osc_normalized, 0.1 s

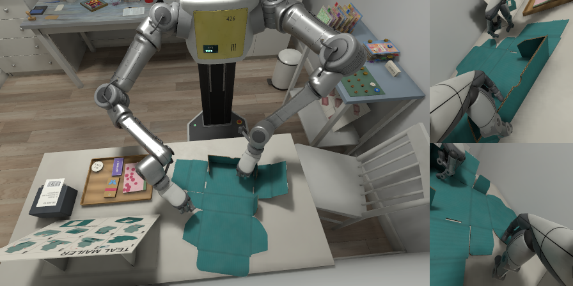R 743 -206 24, 15 8 -99, 68 71 16, 22, tips 15 24 122, 17 78 124, 7 47 80, -11 43 71. L 603 63 20, -15 12 -98, -80 57 19, 35, tips 12 -8 133, 18 -72 133, 7 -47 79, -11 -43 70. Base. Camera 963 -89 873, -51 3 -86, 8 100 -1

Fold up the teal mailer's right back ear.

[0.000, -0.003, -0.002, 0.000, 0.000, 0.000, 0.57, 0.000, 0.000, 0.000, 0.000, 0.000, 0.000, 0.000, 0.000, 0.000, 0.000, 0.000, 0.000, 0.000, 0.000, 0.000, 0.000, 0.000, 0.000, 0.09, 0.000, 0.000, 0.000, 0.000, 0.000, 0.000, 0.000, 0.000, 0.000, 0.000, 0.000, 0.000, 0.000, 0.000, 0.000]
